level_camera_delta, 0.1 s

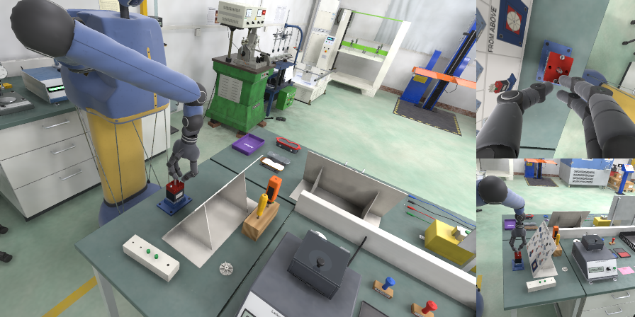R -137 689 819, -14 99 -3, -92 -12 37, 7, tips 0 -16 176, 15 15 178, -15 13 177. Base. Camera 826, 9 57 82, 99 -15 0

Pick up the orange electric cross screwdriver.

R500500500500500500504t500498500i500502500m500503500 B500500500
